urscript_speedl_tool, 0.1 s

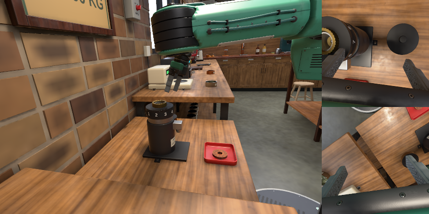R 295 -38 885, 0 100 0, -61 0 -79, 110. L 40 178 787, -35 94 -7, 36 20 91, 110. Camera 429, -2 32 95, 100 6 0

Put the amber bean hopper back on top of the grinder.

speedl(in_tool([0.000, -0.001, 0.000, 0.00, 0.00, 0.00]), a=5) # right
rq_move(0) # right
speedl(in_tool([-0.065, 0.212, 0.081, 0.31, 0.64, -0.75]), a=5) # left
rq_move(0) # left
